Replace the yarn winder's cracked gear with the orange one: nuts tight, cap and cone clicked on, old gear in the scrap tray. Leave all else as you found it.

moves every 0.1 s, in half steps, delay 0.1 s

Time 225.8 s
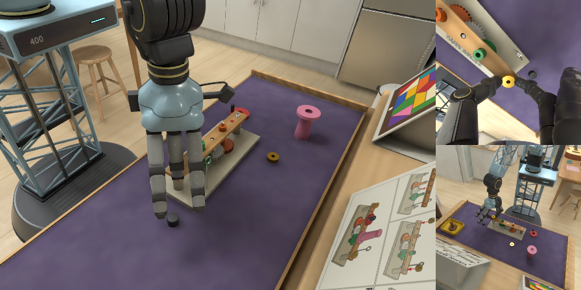C540 R484595350500600500498500400023t500476675i530608671m500522678r470612667e433442411

R500500500500604500500r500492505e530504531
R500500500500604500500i500502498r500492505
R498500500500604500500i500499500r500492505
R500500502500604500500t500506498m500489496r500496502
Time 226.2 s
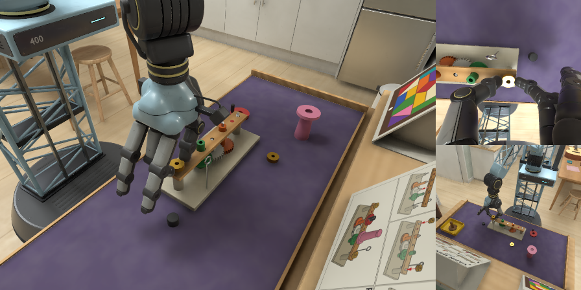C540 R484595350500600500430500428023t500476675i530607670m500522678r470603673e439443418

R500500502502604500500t500502499i500500501m500498499r500503498
R500500502502598500500t500499500i500501500m500501500r500506497
R500500500500564500500r500505497
Rt500499500m500501500
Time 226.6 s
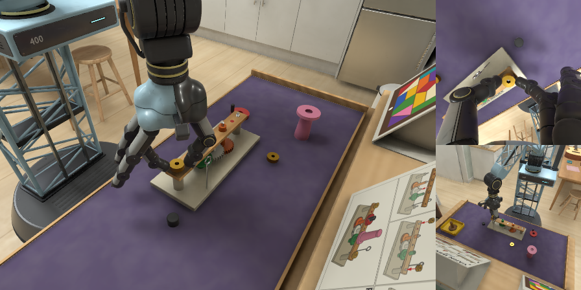C540 R484595350501600500401501485026t500475675i530608670m500524678r470606671e445446424

hold
Rt500498500m500501500
R500500500500492500500t500498500
R498500500500458500500m500501500
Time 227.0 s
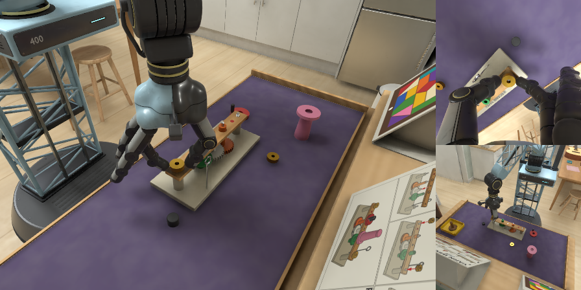C540 R484595350501600500401500485029t500473675i530608671m500526678r470607670e446446424

R498500500500420500500
R500498500500400500500i500507495r500507495
R500498500498396500500t500499500i500512491m500501500r500512492
R500498500498394500500i500512491r500513491
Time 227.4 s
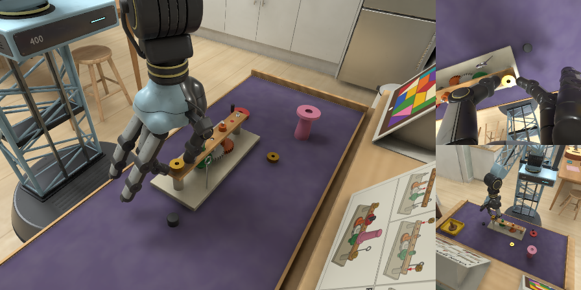C540 R484595350500600500424500436030t500472675i530611668m500526678r470610668e441444420

R500500500500394500500r500510492
R500500498500396500500t500499500i500506494r500507495
R500500500500396500500i500505496
R500498500500396500500i500504496r500503498
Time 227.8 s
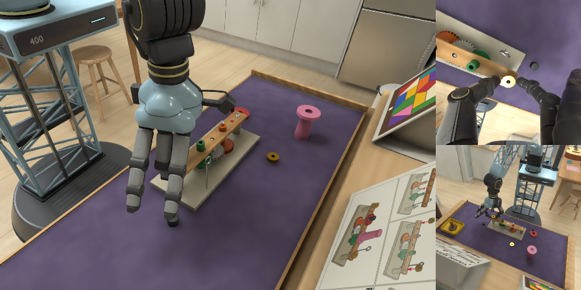C540 R484595350500600500489500401032t500471676i530620661m500527678r470623658e434442413

R500498500500396500500
R498500498500398500500t500501500m500498500
R498500500500396500500t500504500m500495500
R500500500500402500500
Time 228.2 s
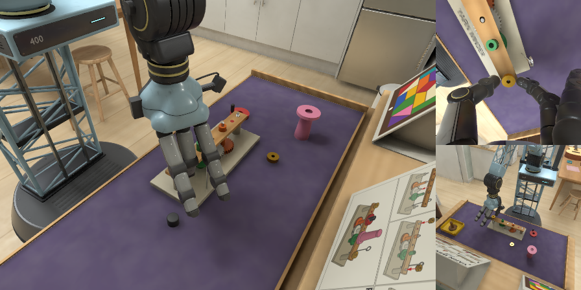C540 R484595350500600500559500420031t500471676i530620661m500526678r470625657e427442406

R500500500500464500500t500504500
R500500500500544500500t500501500i500504497m500496499r500499501
R500500502502592500500t500505498i500501499m500490496r500496503
R500500502502606500500t500509497i500496503m500483494r500492507
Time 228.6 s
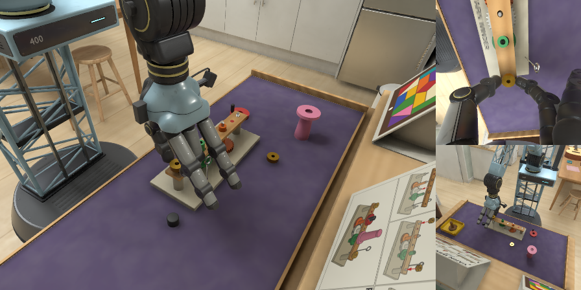C540 R484595350500600500558500419025t500475676i530622660m500523678r470623658e427442405

R498500500500606500500i500492506m500483494r500492506
R500498502500606500500t500510497i500492506m500482494r500492506
R500498502500606500500i500492506r500492506e528504532
R498500500500604500500i500492505r500492505
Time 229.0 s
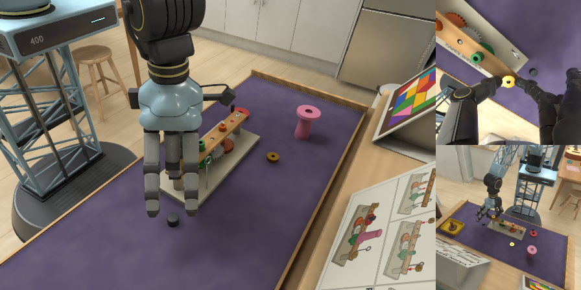C540 R484595350500600500496500400023t500476675i530614665m500522678r470614665e432442411

R498500500500604500500i500492505r500492505
R500498502500604500500i500492505r500492505
R500500502502604500500t500508497i500493504m500485495r500494504
R500500502502604500500t500504499i500499500m500494498r500499500
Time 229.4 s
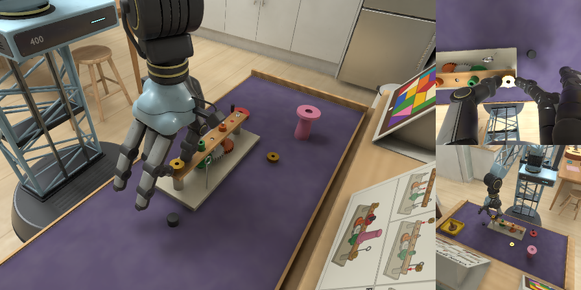C540 R484595350500600500429500430023t500476675i530605672m500522678r470605672e438443417

R500500502500604500500t500499500i500505497m500499500r500504497
R500498502500552500500m500501500
R500500502500472500500t500499500i500504498
R498500498498414500500t500499500m500500499
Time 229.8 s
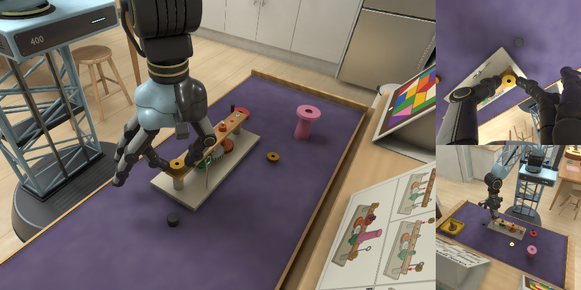C540 R484595350501600500406501466027t500475675i530608670m500525678r470607670e443445422

R500500498498396500500t500497500m500501499
R500498500498394500500t500497500
R498500500500394500500t500498500m500501500
R498500500500396500500i500502499m500501500r500502499
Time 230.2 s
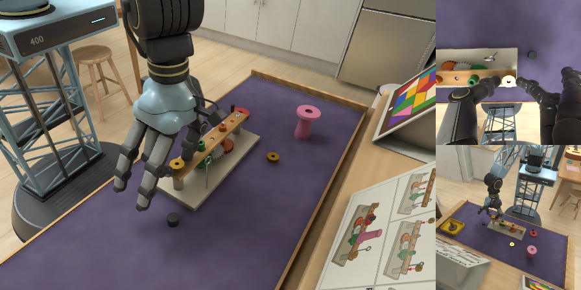C540 R484595350500600500455500411030t500472676i530608669m500526678r470608669e436443416

R500498500500396500500i500508495r500508495
R500498500498396500500i500508494r500509494
R500500498500396500500i500509493r500510493
R500500500500396500500i500509492r500511491
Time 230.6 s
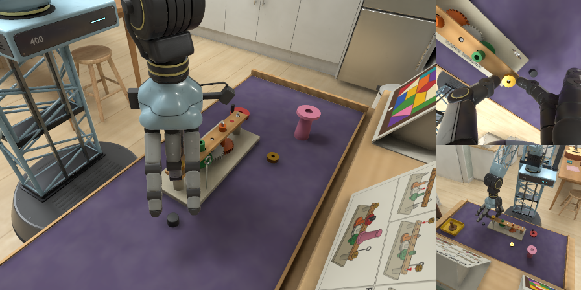C540 R484595350500600500528500404031t500472676i530615665m500526678r470617663e430442409

R500500500500396500500t500503500m500497500
R498500500500396500500t500504500m500496500
R498500500500434500500t500504500m500496500r500502498
R500500498500512500500t500501500m500497499
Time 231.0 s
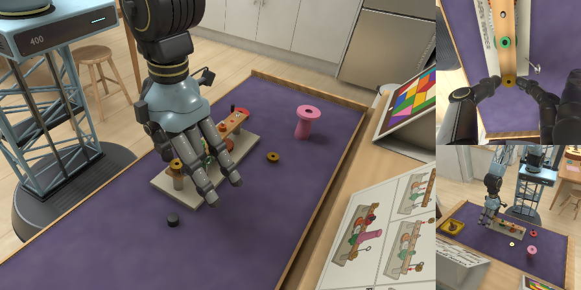C540 R484595350500600500581500441026t500475676i530620661m500524678r470622659e423442402

R500500502500578500500t500504498i500501499m500491497r500499501
R500500502502604500500t500509497i500497503m500485495r500495504
R500500500502606500500i500493505m500484494r500492506
R500500500500606500500t500510497i500492506m500483494r500491507
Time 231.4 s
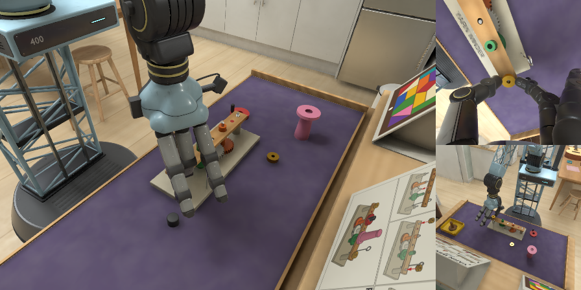C540 R484595350501600500540500408024t500476675i530618663m500523677r470618662e428442406

R500498502500604500500i500492506r500492506
R500498502500604500500i500492505r500492505
R498500500500604500500i500494504r500495503
R500500500500604500500r500496503
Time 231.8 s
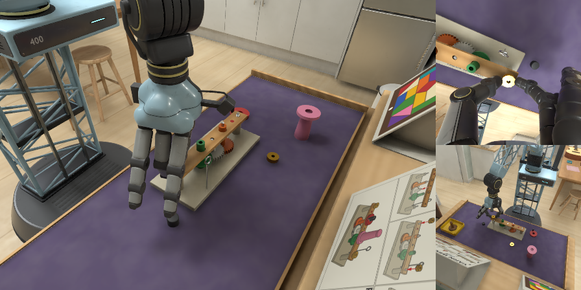C540 R484595350500600500458500409023t500476675i530607671m500523677r470607670e436443416

R500500500500604500500i500496502r500494503e530508529
R500500502502604500500t500505498i500498501m500491497r500496502
R498498502502604500500t500501500i500501499m500499500r500500499
R500498502500580500500t500499500m500501500r500499500
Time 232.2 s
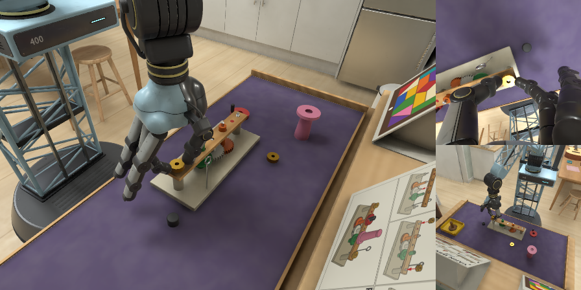C540 R484595350501600500407501463024t500475675i530604672m500523677r470599676e443445422

R500500500498506500500r500508495
R500500498498434500500t500499500m500500499
R497500496500398500500t500498500m500500499
R500498500500392500500m500501500
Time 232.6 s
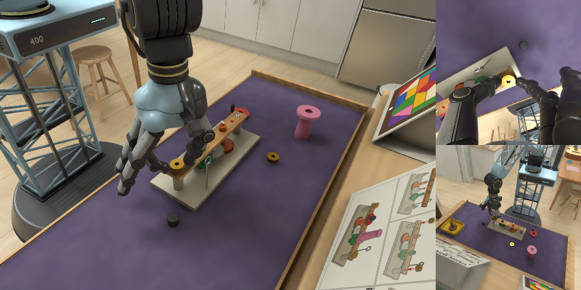C540 R484595350501600500414500448027t500474675i530606671m500524677r470601675e442445421

R500498502498394500500
R500500500498396500500
R498500500500396500500t500499500i500504497r500508495
R500500498500396500500i500508495r500509494
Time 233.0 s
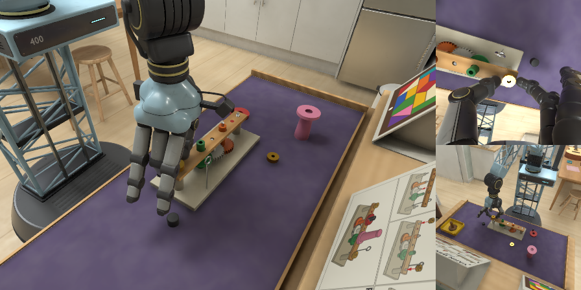C540 R484595350500600500474500403029t500473675i530607671m500526677r470602674e435442415

R500498500500396500500
R500500500500396500500t500499500i500509494m500501500r500513490
R498500500500396500500t500501501i500511491m500499501r500517486
R498500498500396500500t500504501m500496501
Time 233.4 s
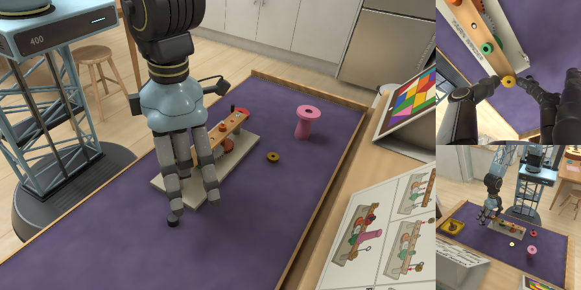C540 R484595350500600500547500412030t500472675i530617664m500526677r470611668e428442407

R500498500500402500500t500504500
R500500500500438500500i500502498m500496499r500507494
R500500500500476500500t500505498i500498501m500491497r500504497
Rt500509496i500494505m500486494r500499501
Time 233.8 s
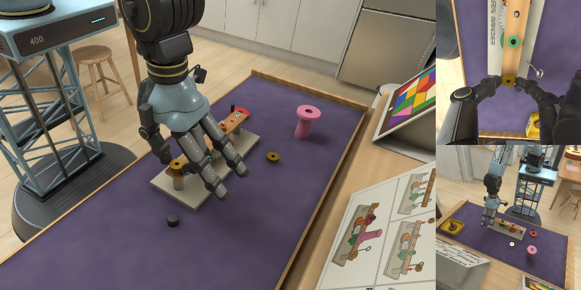C540 R484595350500600500587500450025t500475676i530624658m500524678r470620662e422442401

Ri500492506m500486495r500494505
R500500500500508500500t500509497i500492506m500485494r500491507
R500498502500542500500i500492506r500491506
R500498502500580500500t500510497i500492505m500483494r500494504
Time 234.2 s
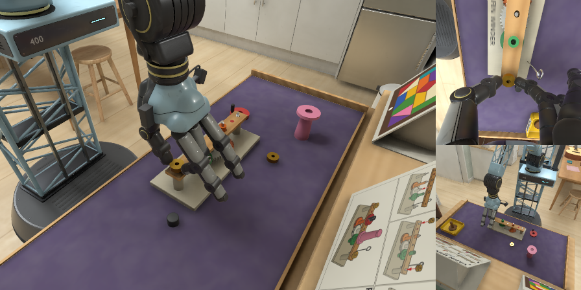C540 R484595350500600500585500447023t500476675i530615664m500522678r470614666e423442401

R500498502500602500500i500492505r500494504
R500498502500606500500i500492505r500492505
R500498500500606500500i500492505r500493504
R500498500500606500500i500492505r500496502
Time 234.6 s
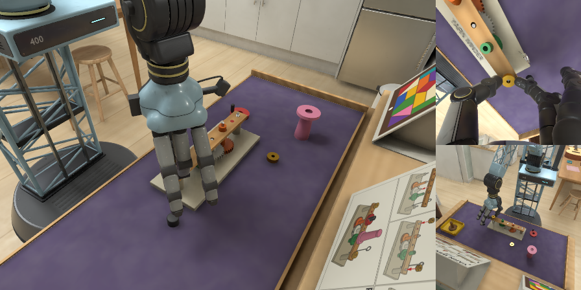C540 R484595350500600500529500404022t500476675i530606671m500522678r470605672e429442408

R500498500500604500500i500491504r500497501
R500498502500604500500i500494503r500496502
R500498502500604500500i500495502r500496502
R500500502500604500500r500496502
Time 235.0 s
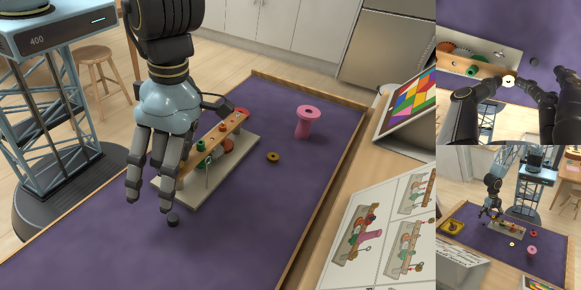C540 R484595350500600500448500415022t500476675i530596676m500522678r470599675e438443417

R500500500500604500500t500508498i500499500m500487496r500498501
R500498500500604500500t500503499i500501500m500496499r500501500
R500498500500600500500t500499500m500501500r500502499
R500500500500538500500
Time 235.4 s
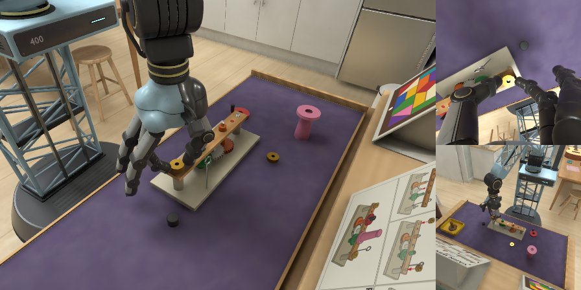C540 R484595350500600500404500472025t500476675i530596676m500524678r470599675e445446424

R498500500500456500500t500499500
R498500498500406500500t500499500m500500499e463484462
R498500500500394500500t500497500m500502500
R500500500498394500500m500502500
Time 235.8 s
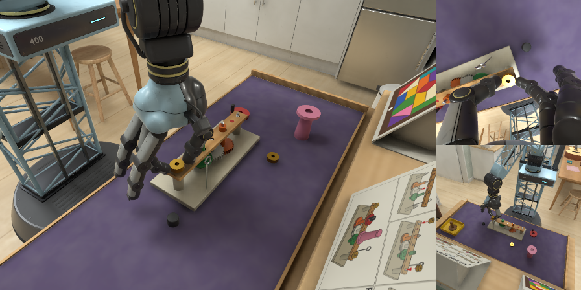C540 R484595350500600500427500431028t500474676i530596676m500525678r470599674e440444419

R500498500498396500500i500502499r500502499
R500498500500396500500i500515491m500501500r500513492
R500500500500396500500t500499500i500517490r500516490
R500500498500396500500t500499500i500516490r500516489
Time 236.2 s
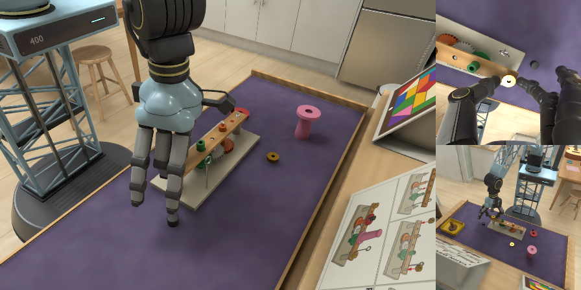C540 R484595350500600500494500400031t500472676i530607670m500526678r470610668e433442412

R498498500500396500500i500514490r500513490
R498498500500396500500t500501500i500513490m500499500r500510492
R498500500500396500500t500504500m500496500
R500500500500396500500
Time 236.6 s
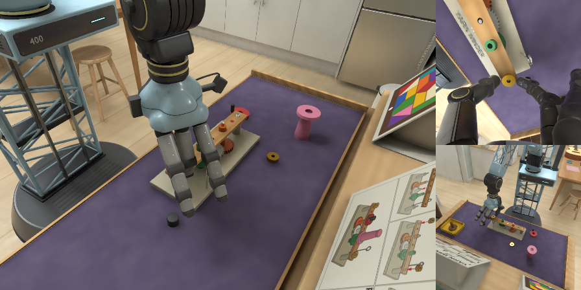C540 R484595350500600500556500417031t500472676i530622659m500526678r470623659e428441407

R500500500500448500500t500501500i500501499m500498500
R500500500502528500500t500503499i500497502m500493498r500497502
R500500502502586500500t500507497i500493506m500487495r500493506
R500500500500606500500t500510497i500492506m500483494r500492506
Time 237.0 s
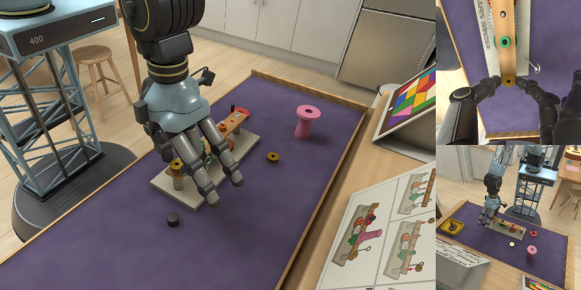C540 R484595350500600500569500427025t500475675i530622659m500523678r470622659e425441403

R498500500500608500500t500509497i500492506r500492506
R498500500500606500500t500510497i500492506r500492506
R500500500502604500500i500492505m500484494r500492505
R500500500500604500500i500492505r500492505
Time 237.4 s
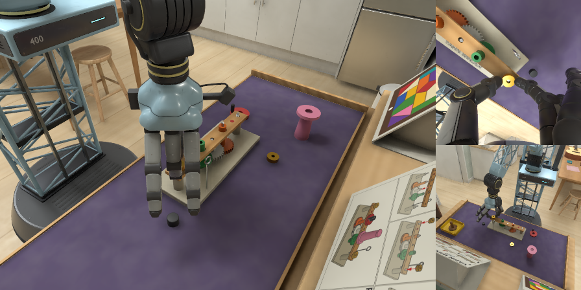C540 R484595350500600500499500400022t500476675i530613666m500522677r470613666e432442410

R500500502500604500500i500492505r500492505
R498500502500604500500i500492505r500492505
R498500502500604500500t500509497i500492504m500485495r500492504e530510531
R500500502500604500500t500504499i500499500m500493498r500499500
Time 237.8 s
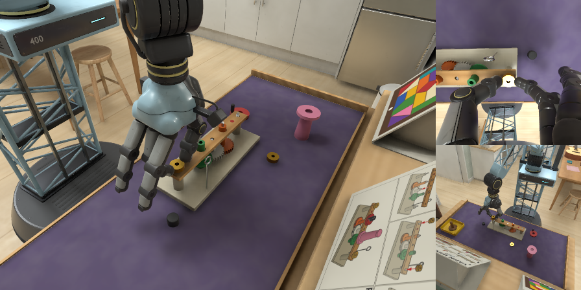C540 R484595350501600500425501434022t500476675i530602673m500522677r470601673e440444419

R500500502502604500500t500500499i500505497m500500501r500505497
R500500502500566500500t500499500m500501500
R500500500500488502500
R498500500498424502500t500499500m500500499
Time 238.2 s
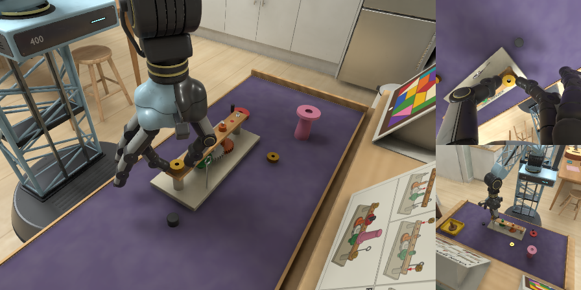C540 R484595350501600500403501475026t500475675i530606670m500525678r470605671e444445423

R498500498500398500500t500498500m500500499
R500500500500396500500
R500498498500396500500
R500500500500396500500
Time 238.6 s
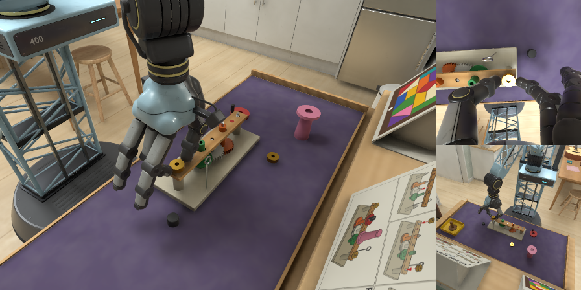C540 R484595350500600500442500418028t500474675i530606670m500525677r470606670e439443418

R500498500500394500500i500503498r500503498
R500498500500392500500t500500501i500518487m500502501r500519486
R500498500500392498500i500518487r500518487
R498500500500412498500t500503500i500511492m500494499r500511492
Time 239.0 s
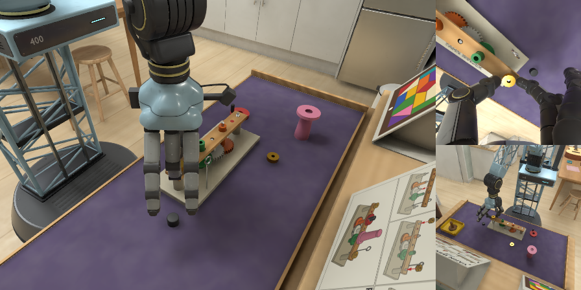C540 R484595350500600500515500401029t500473675i530616663m500526678r470616663e432442411

R498500500500486500500t500508498i500496503m500486496r500496503
R500500500500564500500t500511496i500492506m500482494r500492506
R502500502502604500500t500500501i500503497m500500501r500503497
R500500502502610500500t500503499i500503497m500494498r500503498
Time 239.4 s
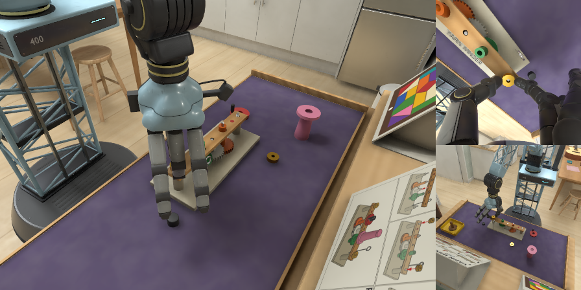C540 R484595350500600500503500400023t500476675i530618662m500523677r470618662e432442411

R500502500500610500500t500507498i500496503m500487496r500496503
R500502502500606500500t500511497m500483494
R500500502500604500500i500492506r500492506
R500500500502604500500t500508498m500487496r500495504
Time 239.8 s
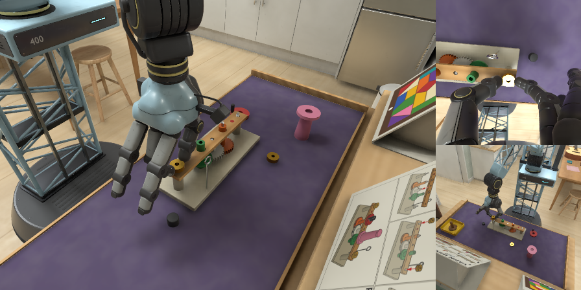C540 R484595350501600500432500426022t500477675i530614665m500522677r470614665e439443418

R500502500500604500500t500503499i500501499m500495499r500501500
R500504500500600500500t500499500i500504497m500501500r500504497
R500502500500570502500t500499500
R500502500500532502500t500499500i500503498m500501500
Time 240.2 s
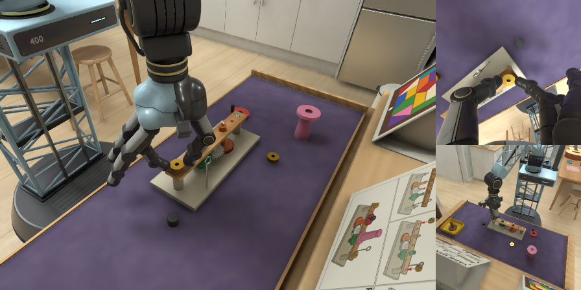C540 R484595350501600500402501480024t500476675i530615664m500523678r470615665e444445424

R500502498t500498500
Rt500497500m500502500
hold
hold
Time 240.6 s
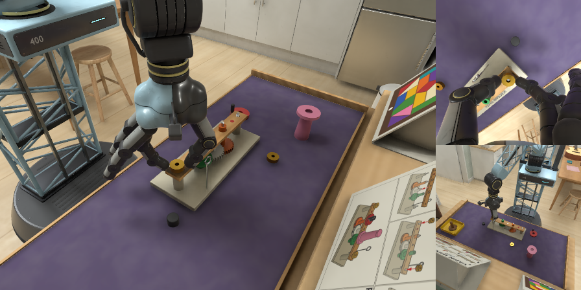C540 R484595350500600500401500487028t500473676i530618662m500525678r470617663e446446425

Rt500499500i500503498r500504497
Rt500499500i500505496m500501500r500506496
R500500500500484500500t500499500i500505496r500506495
R500500500500446500500t500499500i500504497
R498500500500412500500i500503498r500503497
R498498500500396500500t500499500r500503497
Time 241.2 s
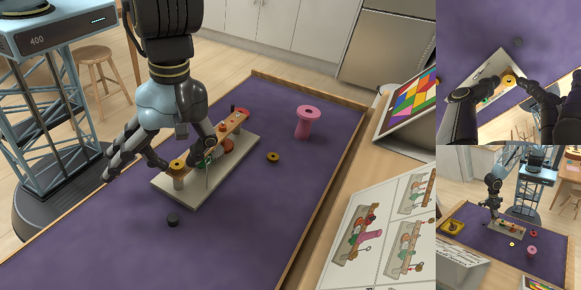C540 R484595350500600500407500463032t500472676i530624657m500527678r470620661e443445422

R500498500500396500500r500505496
R500498500500396498500
R500500500500396498500e458490459
R498500498500396500500
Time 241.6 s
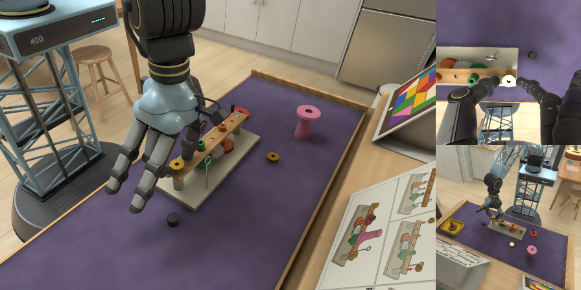C540 R484595350500600500458500409032t500471676i530624658m500527678r470624658e435443415

R500500498498396500500
R500500500500396500500
R498500500500396500500
R498500500500396500500
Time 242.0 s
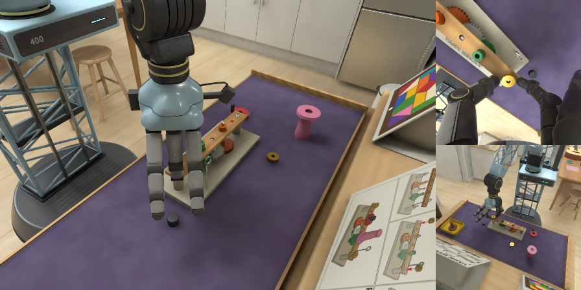C540 R484595350500600500531500405032t500471676i530624658m500527678r470625657e429442407

R500500500500396500500
R500500500500406500500
R500500498500442500500
R500500500
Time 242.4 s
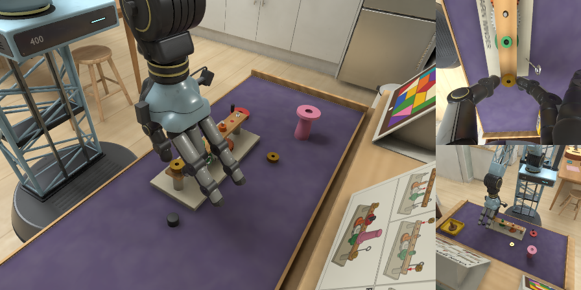C540 R484595350500600500582500442032t500471676i530624658m500527678r470625657e424442402

hold
hold
Rt500501500m500499500
R500500500500500500500t500504499i500499500m500494499r500498502
